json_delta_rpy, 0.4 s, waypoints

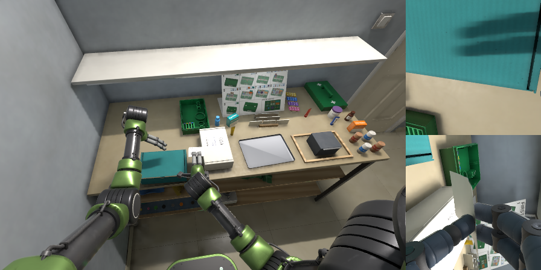R 567 -46 959, 96 -7 -26, 26 -1 97, 0, tips 0 -6 144, 12 7 146, -12 6 146. L 652 173 939, -4 -31 -95, 14 94 -31, 126, tips 0 75 145, 12 -74 147, -12 -74 147. Base. Head -8 52. Camera 109 -10 1714, 61 -9 -79, -14 -99 0

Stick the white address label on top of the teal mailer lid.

{"right": {"position": {"x": -0.2, "y": 1.3, "z": 0.3}, "thumb": {"thumb_x": 0.0, "thumb_y": 10.3, "thumb_z": -4.4}, "index": {"index_x": 0.0, "index_y": -11.8, "index_z": -5.9}, "middle": {"middle_x": 0.0, "middle_y": -12.6, "middle_z": -6.0}}, "left": {"position": {"x": -0.2, "y": 1.2, "z": 0.0}, "rotation": {"roll": -0.1, "pitch": 0.0, "yaw": 0.0}, "thumb": {"thumb_x": 0.0, "thumb_y": 0.3, "thumb_z": -0.2}, "index": {"index_x": 0.0, "index_y": -0.2, "index_z": -0.4}, "middle": {"middle_x": 0.0, "middle_y": 0.0, "middle_z": -0.7}}, "base": {"forward": -2.2, "left": 89.5, "turn_left": 0.3}}
